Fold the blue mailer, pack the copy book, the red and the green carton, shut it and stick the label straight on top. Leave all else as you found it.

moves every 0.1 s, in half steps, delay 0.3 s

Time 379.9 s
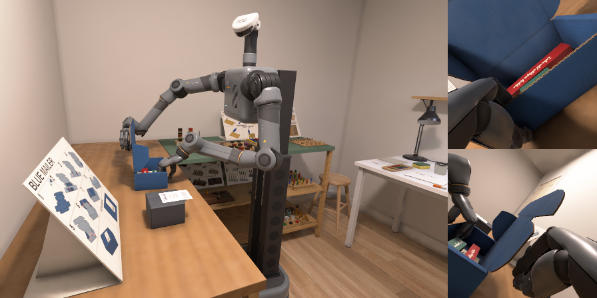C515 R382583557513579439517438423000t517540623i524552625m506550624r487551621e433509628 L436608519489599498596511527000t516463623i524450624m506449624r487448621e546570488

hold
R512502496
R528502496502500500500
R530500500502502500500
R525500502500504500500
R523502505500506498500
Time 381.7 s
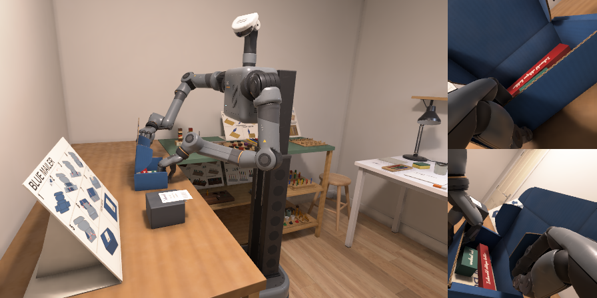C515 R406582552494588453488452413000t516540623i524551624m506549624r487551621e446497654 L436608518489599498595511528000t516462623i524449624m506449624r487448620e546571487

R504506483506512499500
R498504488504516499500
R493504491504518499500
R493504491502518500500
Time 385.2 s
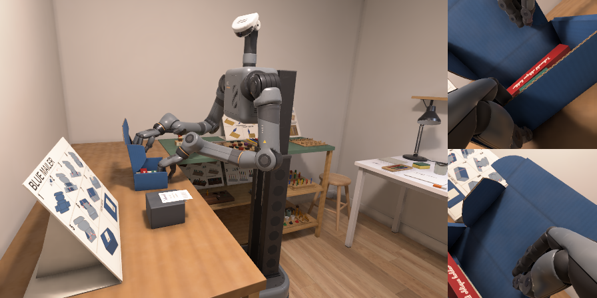C515 R405583537471592472436460435000t517540623i524552625m506552624r487552621e481562640 L436608519489599498595511528000t516462623i524449625m506449624r487448620e546571488

R528492554505480495500t500498500i500502500m500504500
R511494547501470496500m500501500
R500498528500478498500
R495500509500492498500m500499500
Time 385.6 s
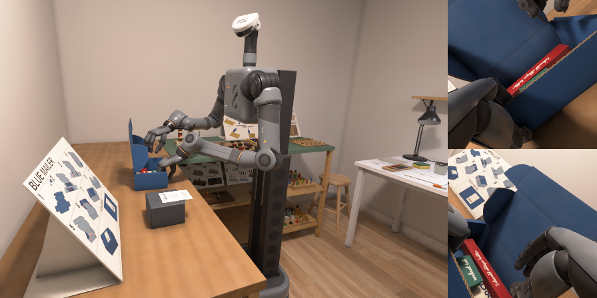C515 R418581547477594474439465429019t517529623i525565625m506564625r486564621e487555654 L436608519489599499595511527000t516462623i524449625m506449624r487448620e546571488

hold
R493502497
hold
L506540499t503480492i499512495m500504498
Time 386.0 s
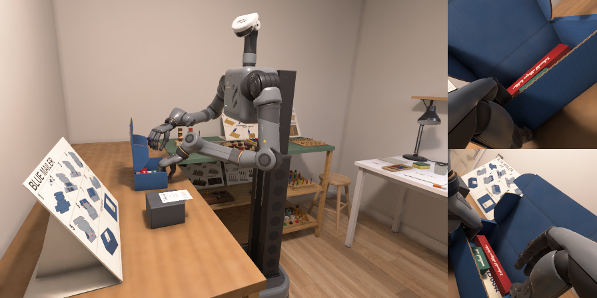C515 R420580554481594472449466421021t517528623i525565625m506566625r486565621e484543665 L436608519489599498595511528000t516462623i524449625m506449624r487448620e546571488

L506530499t501493498i500504498m500502499r500501500
L506520497t500501500i500499500m500499500r500499500
L504508497t500502500i500499500m500499500r500499500
L504500499t500502500i500498500m500498500r500498500
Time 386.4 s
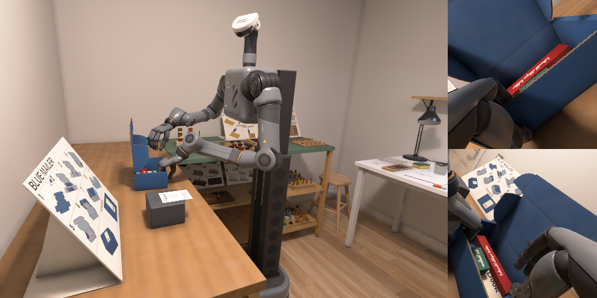C515 R420580554482594472449466421021t517528623i525565625m506565625r486565621e484543665 L436608519489599498595511528000t516462623i524449625m506448624r487448620e546571488

L504498499t500502500i500498500m500498500r500497500
Lt500505500i501491501m500493500r499493500
Lt500508500i501487499m500490500r499489500
Lt501505500i501486499
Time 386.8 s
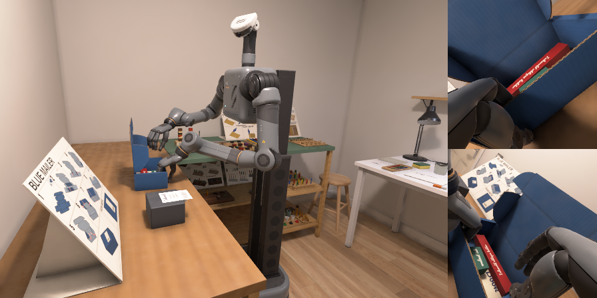C515 R419580554482594472449467421021t517528623i525565625m506565625r486565621e484543665 L436608518492600498596509527001t516465623i524447625m506446624r487447621e546571488

Li501488499
Lm500498501
hold
hold
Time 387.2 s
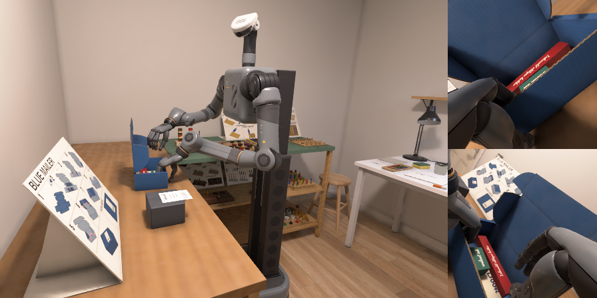C515 R420580554482594472449467421021t517528623i525565625m506565625r486565621e484543665 L437608518492600498596508527018t516471623i525436624m506437624r486437621e546571488

L498502500i500499501
Li500500501
Li500501501
Li500501501
R499486478502500500500t500495500i501506500m500505500r499506500 L502490500500498500500t500508501i501493501m500492500r499492500
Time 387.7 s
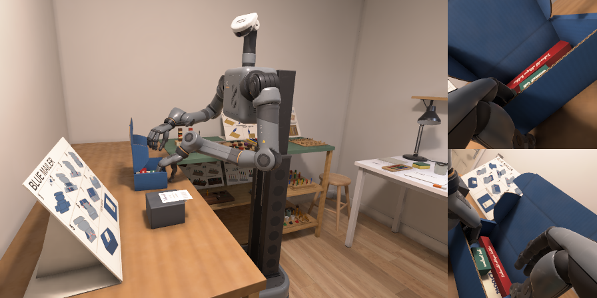C515 R420580554482594472449467421021t517528623i525565625m506565625r486565621e484543665 L437608518492600498596509527021t517471623i526431624m506435625r486435621e546571488

R497458440506502497500t500489500i501511500m500511500r499510500 L505466503498494500500t500513501i501485500m500487500r499487500
R496432418509504493500t500484500i501516500m500514500r498517500 L503448504498494500500t500518500i502484499m500486499r499487500
R496414418511504492500t500483500i502517500m500515500r499516500 L500440500500496500500t500516500i501487500m500485500r499485500
R495402436513504490500m500512500r499514500 L500438498i501494500m500489500r499489500
R496392462515504490500t500493500r499512499 L500434500e478502501
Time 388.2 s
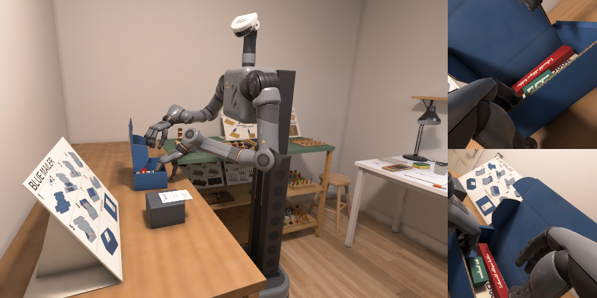C515 R419574546483595474447469421035t516521624i526573625m506573625r485572621e479546660 L437603519491600497595509530039t517480624i526422625m506426625r485426621e546571489

R493386479515504490500r500504500 L496454515503514504500e488498486
R483386482513504490500r500499500 L485496539506540513500
R460406474511504492500 L486522542509558521500
R429438458509502495500 L496522527513564522500
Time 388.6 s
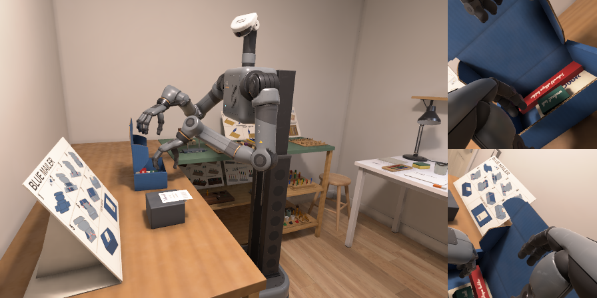C515 R418553534490598485443481420063t516507624i527587625m506586625r484589621e459545645 L437589519491600497595510530063t517493624i527413625m506413625r484413621e542572490

R419470455505502495500 L508514501513566522500
R429492468 L519506477513566522500
R453502485 L526498458513564522500
R479504497 L530492445513558520500
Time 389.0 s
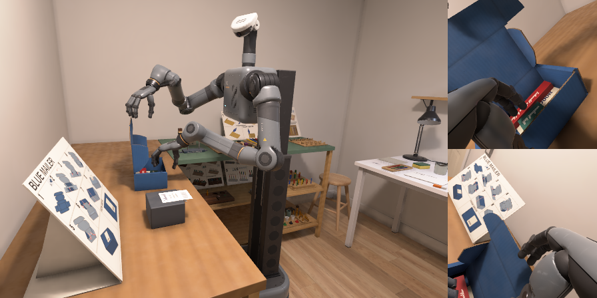C515 R408536528495600493441491420064t516506624i527587625m506587625r484587621e443534631 L435592527479597510597522490064t517493624i527413625m506413625r484413621e546568479

L528490439511550519500
L518494447510538513500
L508498458507526507500
L503500465505520505500
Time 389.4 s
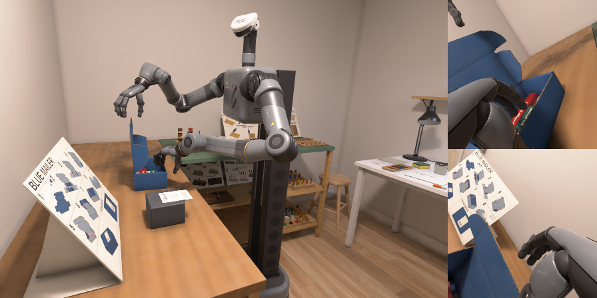C515 R400536525496600493440492420064t516506624i527587625m506587625r484587621e439530625 L441591518473592529579539452064t517493624i527413625m506413625r484413621e549549451

L501498464503516506500
L500498460503516506500e428394480
L500496460503516506500e444420492
L500498460505518507500
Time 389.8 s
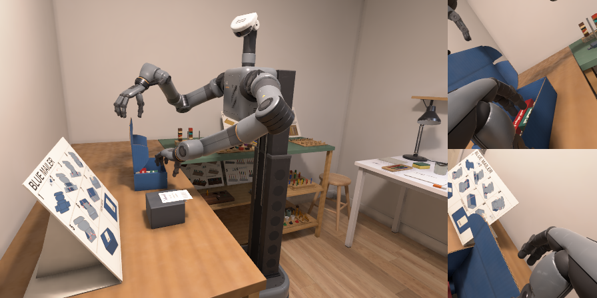C515 R399536525495600493440491420064t516506624i527587625m506587625r484587621e440531625 L443591510473588538565546440064t517493624i527413625m506413625r484413621e537521434

L478506447508532511500
L456512432508550515500
L441514442506550513500
L435514469505536509500
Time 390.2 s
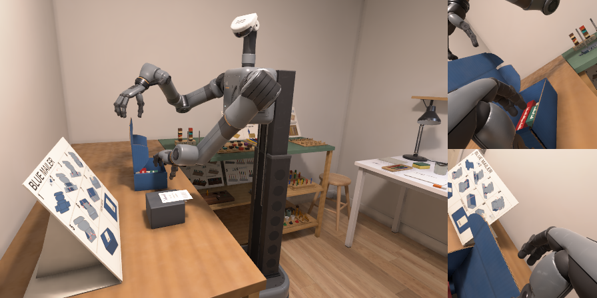C515 R400536525495600493440491420064t516506624i527587625m506587625r484587621e439531625 L442590501473585544554552433064t517493624i527413625m506413625r484413621e525503431

L450510493505520505500
hold
hold
hold
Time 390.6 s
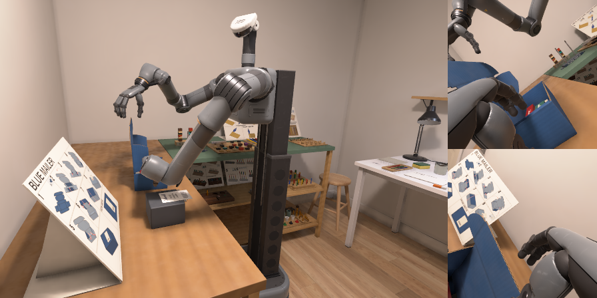C515 R399536525495600493440492420064t516506624i527587625m506587625r484587621e439531625 L430593491481581556526559423064t517493624i527413625m506413625r484413621e506506437

hold
hold
L498500500
R498500502
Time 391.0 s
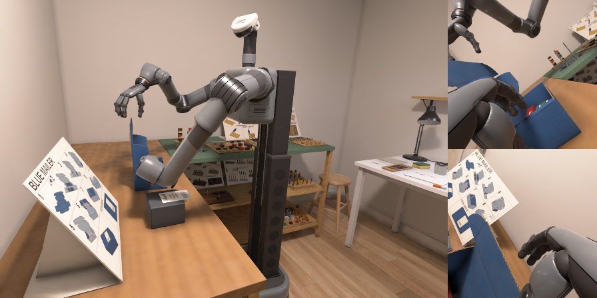C515 R400536525495600493440491420064t516506624i527587625m506587625r484587621e439531625 L430593492482581556525559423064t517493624i527413625m506413625r484413621e503508438

R500500502
hold
hold
R502498500
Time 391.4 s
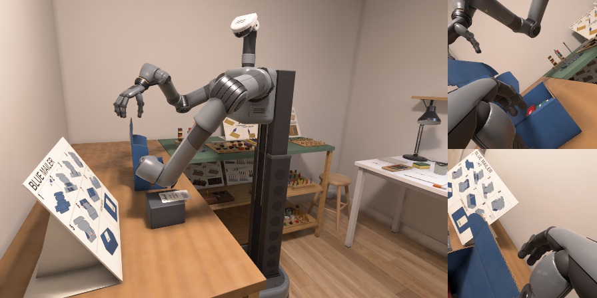C515 R399536525495600493440491420064t516506624i527587625m506587625r484587621e439531625 L429593492482581556525559423064t517493624i527413625m506413625r484413621e503508438

R506496501
R506496501500500502500
hold
hold
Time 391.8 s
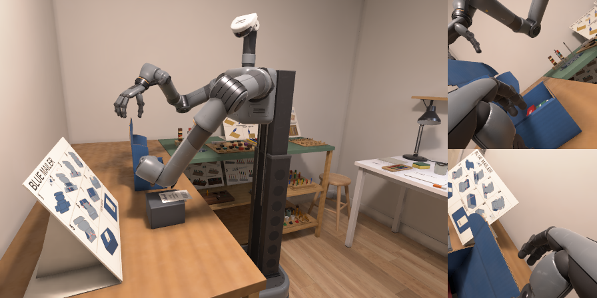C515 R400536525495600493440491420064t516506624i527587625m506587625r484587621e439531625 L429593492482581556525559423064t517493624i527413625m506413625r484413621e503508438

hold
hold
R500498500
R502496502
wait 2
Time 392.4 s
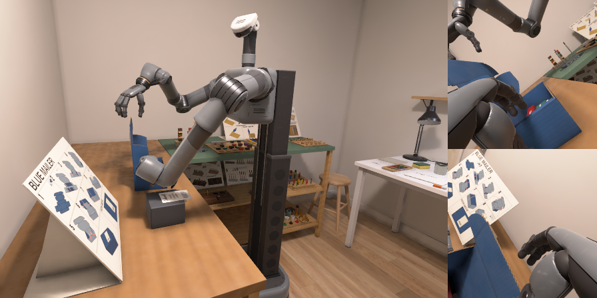C515 R400536525495600493440491420064t516506624i527587625m506587625r484587621e439531626 L429593492481581556525559423064t517493624i527413625m506413625r484413621e503508438

hold
R502516500 L500504498
R504532501 L502508498
R507540503 L504512497
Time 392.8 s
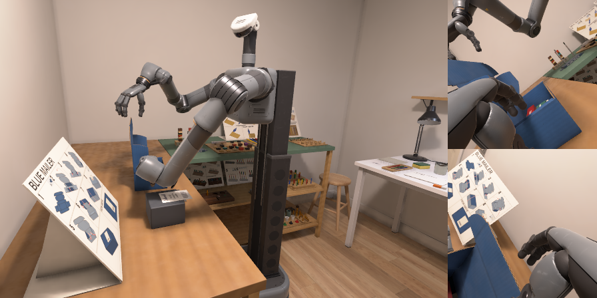C515 R400535525494600493440491420064t516506624i527587625m506587625r484587621e439531626 L429593492481581556525559423064t517493624i527413625m506413625r484413621e503508438

R507540503 L504512497
R505538503 L503510495498502500500
R505536503 L501510496
R502522502
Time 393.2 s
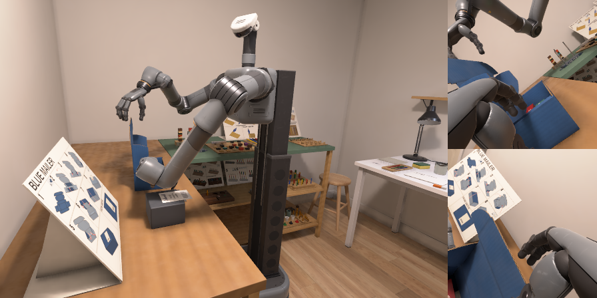C515 R401541526495600493440491420064t516506624i527587625m506587625r484587621e441533627 L430595491481581556525559423064t517493624i527413625m506413625r484413621e503509439

hold
hold
hold
hold
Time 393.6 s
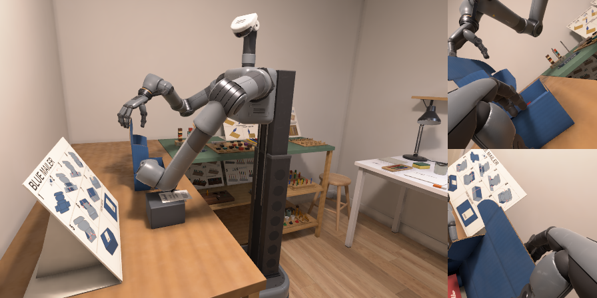C515 R402548526495600493440491420064t516506624i527587625m506587625r484587621e444537629 L430597491482581556524559423064t517493624i527413625m506413625r484413621e502510439

hold
L502498500
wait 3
L500504502
L500508502
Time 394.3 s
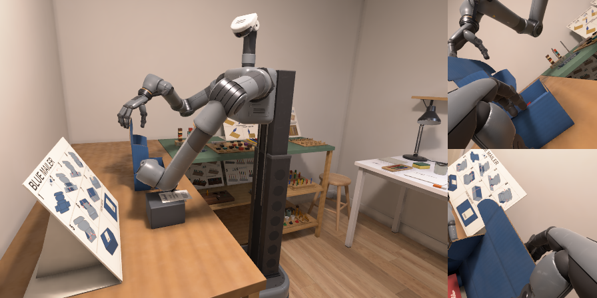C515 R402548526494600493440491420064t516506624i527587625m506587625r484587621e444537629 L430596491482581556524558423064t517493624i527413625m506413625r484413621e502510439

L500512500
L500516500
L500518500m500503500
L500518500m500505500
L500520500m500507500
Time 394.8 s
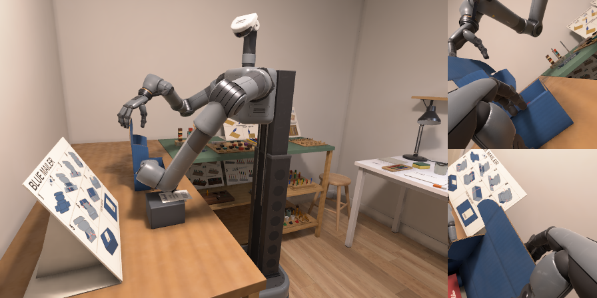C515 R402548526494600493440491420064t516506624i527587625m506587625r484587621e444537629 L430597491482581556524559423065t517493624i527413625m506410625r484413621e502511439

L500522500i500504500m500509500
R498502498502500498500 L500522500m500510500
L500524500i499506501m500512500
Li499507501m500513500
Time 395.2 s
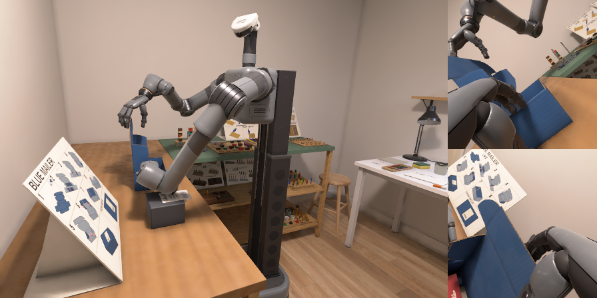C515 R402547526494600493440491420064t516506624i527587625m506587625r484587621e444537629 L430598491481580557523560424068t517493624i528410624m506407624r484413621e502512440

R496502499500500500500 Lm500514500
Li499509501m500516500
Lm500517500
Li499510500m500518499
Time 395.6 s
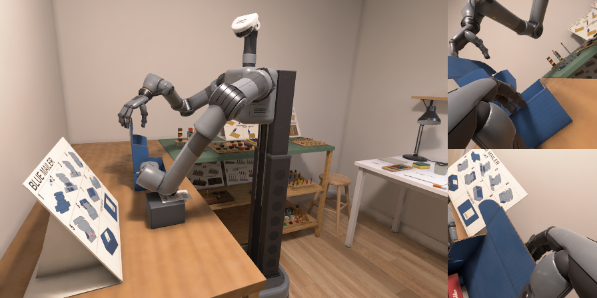C515 R403547526495600494440492420064t516506624i527587625m506587625r484587621e443536628 L430598491481579558523561425069t517494624i528409625m506406624r484413621e501513440

L500526500m500519499
Li499510500m500519499
L502528500m500520499
R502502500 Li499510500m500520498
R513502504 Li499510500m500521498
R522502509502498498500
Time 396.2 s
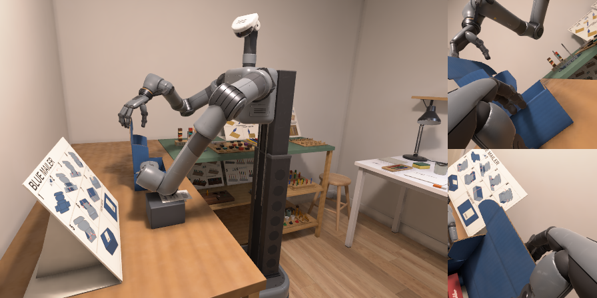C515 R403547526495600493440492420064t516506624i527587625m506587625r484587621e444536628 L430598491480578559523562425067t517494624i527411625m506408625r484413621e501513440

R528502510502494498500 Li499510500m500522498
R530504510502494498500 Li499510500m500522497
R530506510504492497500i500499500 Li499510500m500523497
R530508512504490497500 Li499510500
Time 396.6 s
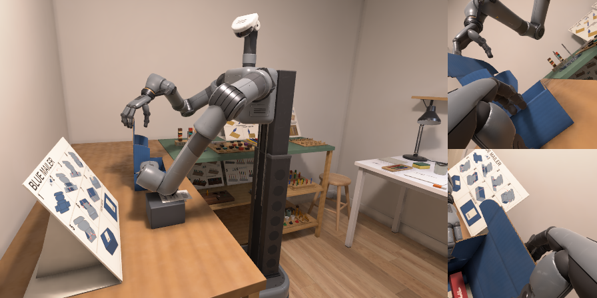C515 R406547528495600494441492420064t516506624i527587625m506587625r484587621e444537630 L430598491480578559523562425066t517494624i527412625m506409625r484413621e501513440

R532508511503490495500 Lm500523497
R532510511505488495500i500498499 Lm500524497
R530512512507484495500 Li499510500m500524496
R528516512507484495500 Lm500525496
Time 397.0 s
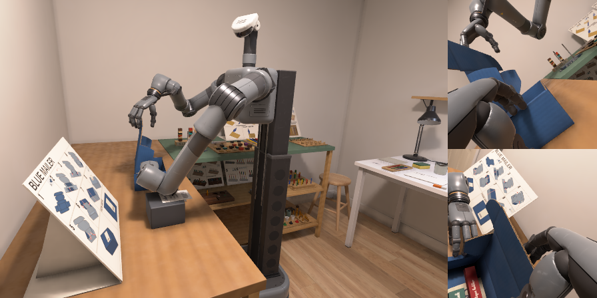C515 R413548530496600495445494417065t516506624i527588625m506587625r484587621e446538634 L430598491480578559523562425065t517494624i527413625m506410625r484413621e501513440

R528518512507484495500i500497500
R530520510509482495500i499495501
R534524509511480494500i499494501 L503530493m500526495
R527522506509484495500i499493501
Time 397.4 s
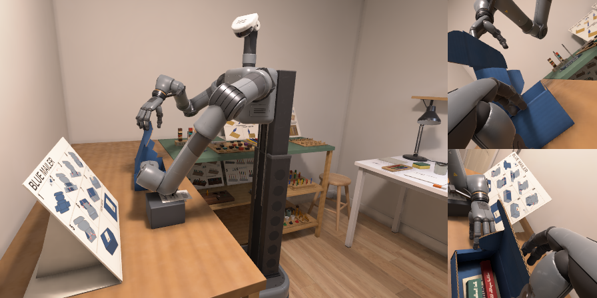C515 R421550534499600499454499411066t516506624i528590624m506587625r484587621e448538637 L430598491480578559522563425065t517494624i527413625m506410625r484413621e501513440

Ri499492501 Lm500527495
Ri499492500
Ri499492500
L503530492m500528494
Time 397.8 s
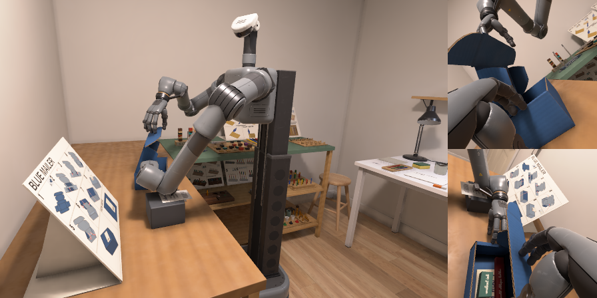C515 R427553537501600504464504407066t516506624i528590624m506587625r484587621e449538639 L430598492481578559522562425065t517494624i527413625m506410625r484413621e501513440

hold
R504512499 Lm500529494
R518520501506498497500
R529526504510498497500 Lm500529493
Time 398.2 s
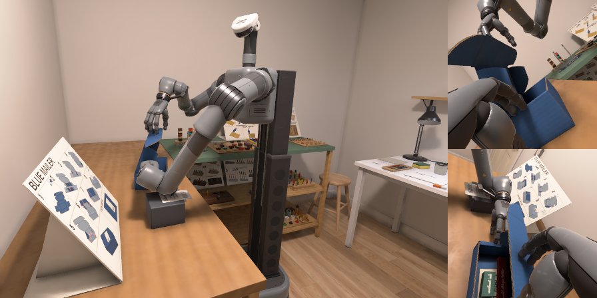C515 R428553537502600504465505406064t516506624i527587625m506587625r484587621e449538639 L430598492481578559522562425065t517494624i527414625m506410625r484413621e501513440

R531530506512496496500 Li499508500m500530493
R526536510512492496500i500498500
R520544515512488496500i500501500
R515550520511484494500i500504500
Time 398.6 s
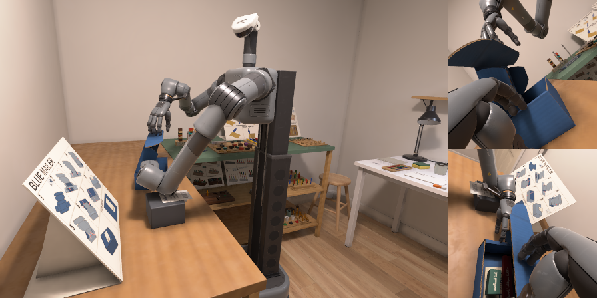C515 R431556538503600507466507406063t516506624i527583625m506587625r484587621e450538640 L430598492481578559522562425064t517494624i527414625m506411625r484413621e501513440

R509556523511480494500i500505500 Li499507501
R501558522512478496500 Lm500530493
R495558523510478497500 Lm500530492
R494546517508484497500r500501501
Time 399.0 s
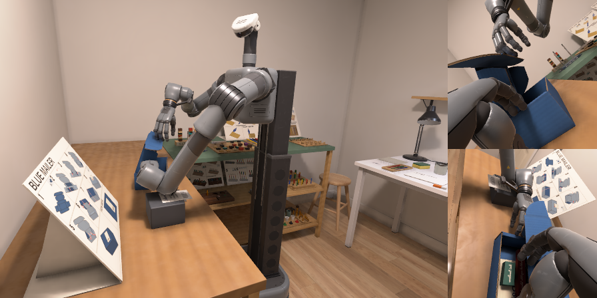C515 R437563542503599514474514404063t516506624i527583625m506587625r484587621e452539643 L430598492480578559522562425064t517493624i527414625m506411625r484413621e501513440

Rr500501500 L501530496i499507500m500516496
R496504501 Lm500486505
R498500502 L501520504i498517500m500480506
L501524504i498519500m500481505
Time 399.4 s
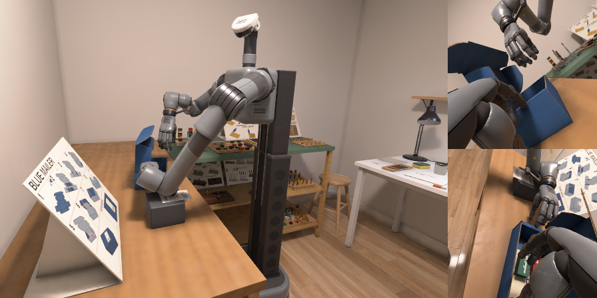C515 R438574547502598521489521403064t516506624i527586625m506587625r484587621e455539647 L430599491481579559523562425055t517493624i528407625m506437619r484413621e501514440

L501526504i498520500m500487502
Li498521500
L501528504i498523500
Li498524499
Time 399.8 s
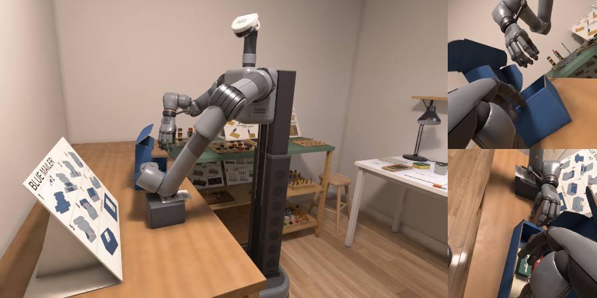C515 R438574547502598521489521403064t516506624i527587625m506587625r484587621e455539647 L430599490481579558524561425063t517493624i528406624m506421624r484413621e501514440

R494504499 Li498525499
R492506497 L500528502i498526499
Li497527499
Li497528499
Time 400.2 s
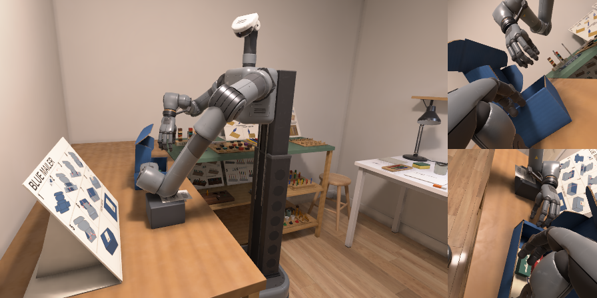C515 R438574547502598521489522403064t516506624i527587625m506587625r484588621e455539647 L430599491481578559523562425067t517493624i528406624m506414625r484413621e501514440

Li497529498
R496498501498500498500t500502500i500498500m500498500r500498500 Li497530498
R499468504479502493500t500507500i499493500m500493500r501493500 Li497531498
R500430512456506488500t500512500i499489500m500488500r501488500 Li497532497
R495412521443508484500t501506500i500497500m500498500r501494500 Li497533497
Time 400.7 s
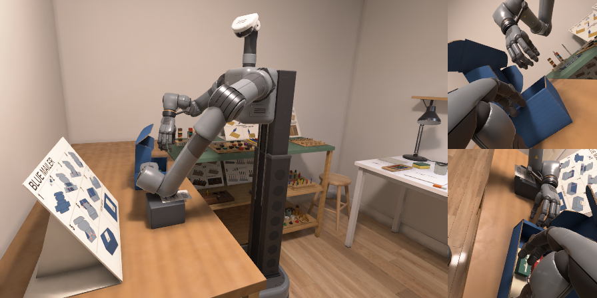C515 R438575547502598521489521403064t516506624i527587625m506587625r484588621e455539647 L430599491481578560523563426066t517493624i528407624m506414625r484413621e501514441

R486412526439508483500t500499500i500499500m500499500r500499500 Li497534497
R474422528439508483500t500502500i500497500m500497500r500497500 Li497535496
R464434532439508481500t500503500 L502532498
R455450539439510481500 Li497535496
